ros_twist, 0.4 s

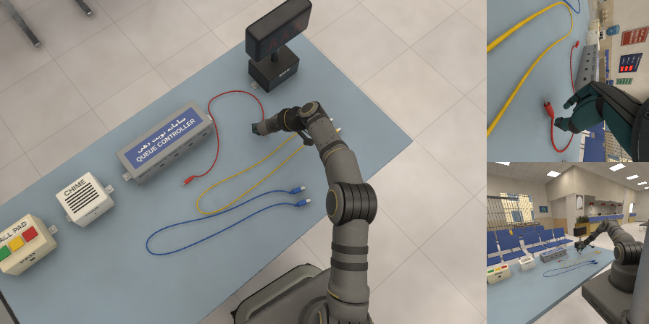R 625 -166 35, 51 -12 -85, 24 97 0, 12, tips 13 22 105, 13 57 105, 6 36 62. Base. Camera 190 163 1183, 30 -18 -94, -52 -85 0

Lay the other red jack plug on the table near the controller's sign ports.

twist: {linear: {x: -0.002, y: 0.003, z: -0.019}, angular: {x: 0.00, y: 0.00, z: 0.02}}
gripper: {position: 0.012}
thumb: {thumb_x: 0.000, thumb_y: 0.000, thumb_z: 0.000}
index: {index_x: 0.000, index_y: 0.000, index_z: 0.000}
middle: {middle_x: 0.000, middle_y: 0.000, middle_z: 0.000}
cmd_vel: {linear: {x: 0.000, y: 0.000}, angular: {z: 0.000}}
